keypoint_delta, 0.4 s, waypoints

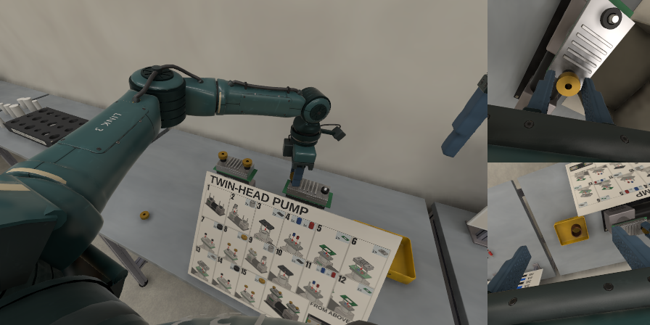R 294 139 170, 0 100 0, -88 0 48, 110. L 143 404 420, -1 100 0, -11 0 -99, 37. Base. Head 29 40. Camera 616, 0 64 76, 100 0 0

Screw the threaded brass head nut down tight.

R500500500 L500500500497500539504500461 B500500500 E498499
